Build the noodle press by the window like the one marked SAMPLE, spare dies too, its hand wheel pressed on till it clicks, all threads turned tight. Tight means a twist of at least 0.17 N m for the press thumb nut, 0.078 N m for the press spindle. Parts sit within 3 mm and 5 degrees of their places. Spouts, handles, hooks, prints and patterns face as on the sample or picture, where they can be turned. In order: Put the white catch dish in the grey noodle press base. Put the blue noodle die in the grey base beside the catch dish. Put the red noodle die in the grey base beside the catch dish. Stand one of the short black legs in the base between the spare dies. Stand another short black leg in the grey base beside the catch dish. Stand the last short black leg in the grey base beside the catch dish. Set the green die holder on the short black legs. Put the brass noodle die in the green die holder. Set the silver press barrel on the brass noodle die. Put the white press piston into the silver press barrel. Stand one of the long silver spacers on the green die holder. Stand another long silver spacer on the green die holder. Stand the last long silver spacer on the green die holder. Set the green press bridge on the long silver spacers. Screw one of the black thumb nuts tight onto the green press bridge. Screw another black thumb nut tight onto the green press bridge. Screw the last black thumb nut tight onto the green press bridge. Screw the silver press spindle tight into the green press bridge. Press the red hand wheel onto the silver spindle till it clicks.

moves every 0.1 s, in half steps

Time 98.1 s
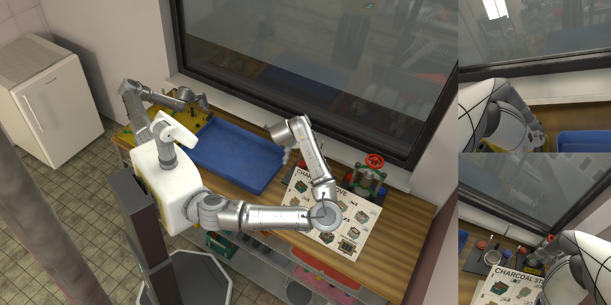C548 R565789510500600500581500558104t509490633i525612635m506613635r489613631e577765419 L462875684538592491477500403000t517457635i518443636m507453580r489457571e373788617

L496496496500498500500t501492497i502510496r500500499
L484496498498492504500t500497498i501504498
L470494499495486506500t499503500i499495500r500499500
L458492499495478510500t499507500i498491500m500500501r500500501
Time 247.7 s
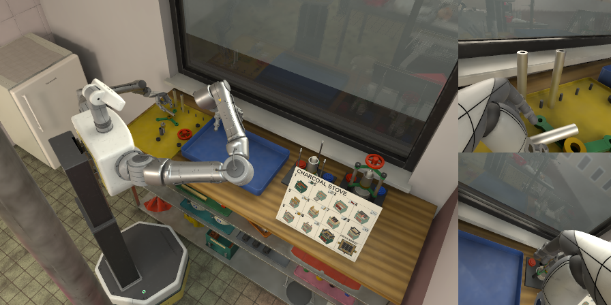C548 R494789561500600500581500558104t509490633i525612635m506613635r489613631e505765469 L397898711543579456428500431019t515474634i516424636m507453580r489457571e300829655

L500528498t500499500i500501500
L500518496t501496500i500504500
L498508496
L498500498i500504500
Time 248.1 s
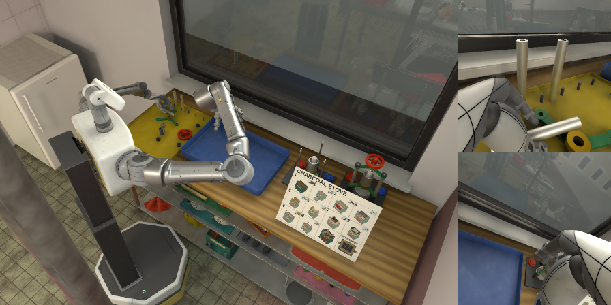C548 R494789561500600500581500558104t509490633i525612635m506613635r489613631e505765469 L396902711542579456428500431014t515470634i516427636m507453580r489457571e302832655

Lt500497500i500504500
Li500504500
Lt500497500i500504500
Lt500497500i500504500
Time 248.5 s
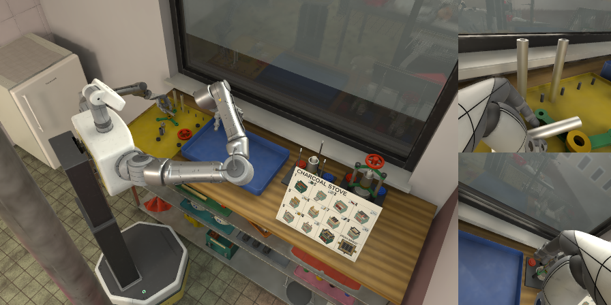C548 R494789561500600500581500558104t509490633i525612635m506613635r489613631e505765469 L396902711542579456428500431008t516467634i517431636m507453580r489457571e302832655

Li500504500
Lt500497500i500505500
Lt500497500i500505500
Li501504499
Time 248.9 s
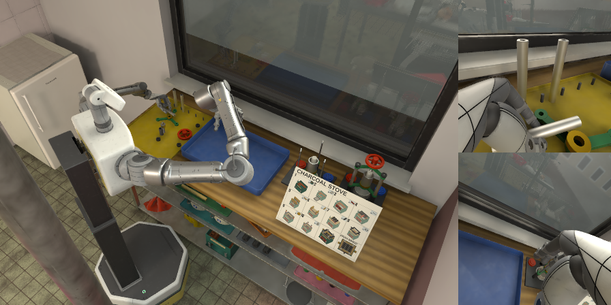C548 R494789561500600500581500558104t509490633i525612635m506613635r489613631e505765470 L396902711542579456428500431005t516466634i517435636m507453580r489457571e302832655

L500498498t502488496i502513495m500500497r500500498
Lt504480493i504521491r500500497
Lt505477491i504522490m500500496r500500497
L500494498t502476491i504523490m500500497r500500497
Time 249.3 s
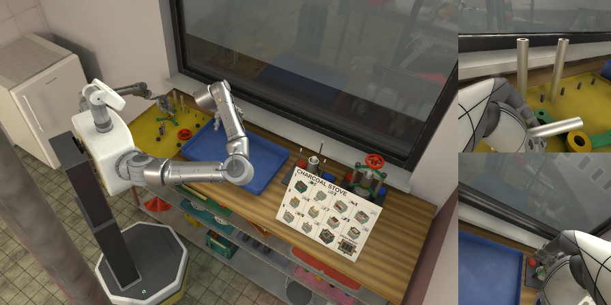C548 R494789561500600500581500558104t509490633i525612635m506613635r489613631e505765470 L397902711542579456428500431002t516464634i517438635m507453577r489457568e302832655

L500492498t502477491m500500497r500500497
L498490498t501484495i501515495m500500497r500500497
L498488496t501491498i498509497m500500497r500500497
L500482496m500500497r500499497
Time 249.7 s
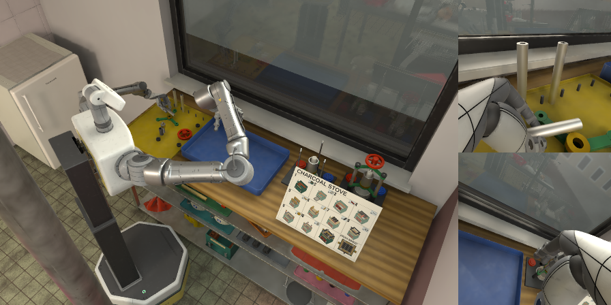C548 R494789561500600500581500558104t509490633i525612635m506613635r489613631e505765469 L397900711542579456428500431003t516465634i517437635m507453573r489457564e302832655

L500480498m500500497r500499497
L498486498m500500497
Lt502487496i502512496m500500497r500499498
Lt502484495i502515495m500499498
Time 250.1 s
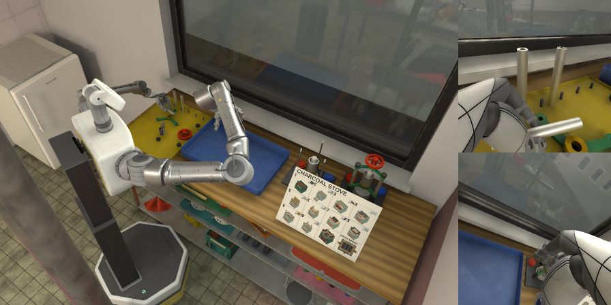C548 R494789561500600500581500558104t509490633i525612635m506613635r489613631e505765469 L396898711542579456428500431003t516465634i517437635m507453569r489455561e301830655

Lt503482494i503517494m500499498r500498499
L500494496t503479492i504520492m500499499
L501480494506502501500t503476491i504522491e493482505
L499464492514506502500t503477491
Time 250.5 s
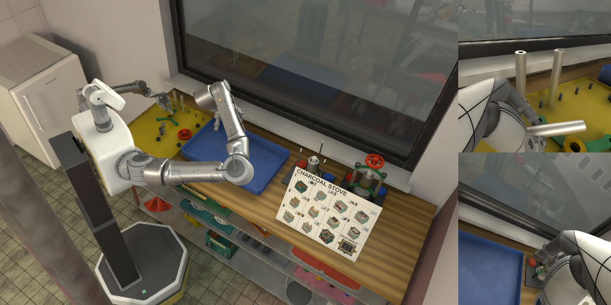C548 R494789561500600500581500558104t509490633i525612635m506613635r489613631e505765469 L397896711542580458427502432002t516463633i520437636m507452568r489453560e300829655

L497446488522512502500t503478492i501523490
L498436482528516503500t503478492
L500432482532518503500
L502434482534518504500
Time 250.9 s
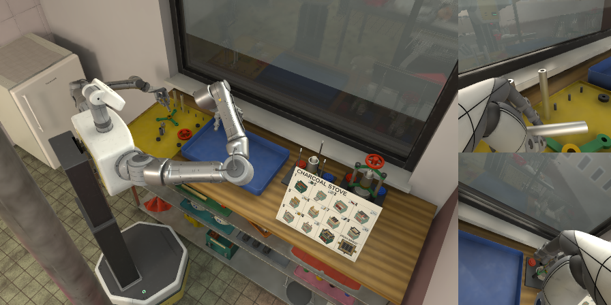C548 R494789561500600500581500558104t509490633i525612635m506613635r489613631e505765469 L396884709535589471419513442002t516463634i522438636m507452568r489453560e293819656

L500438484534518504500
L500442484534518504500
L500444484534518504500
L500448482532518503500
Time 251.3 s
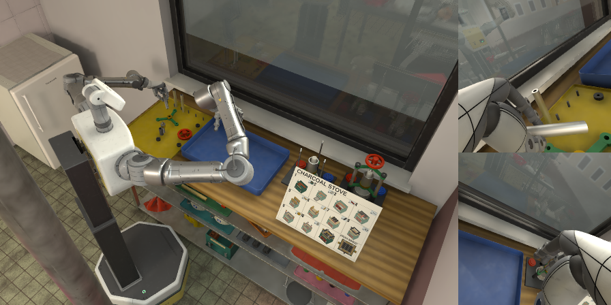C548 R494789561500600500581500558104t509490633i525612635m506613635r489613631e505765469 L396873707530595490412523458002t516463634i522438636m507452568r489453560e287808656

L498450482532520503500t505478492
L498450484534520504500t506477492
L500450484534518504500t506477491
L500450484534518504500t506477491
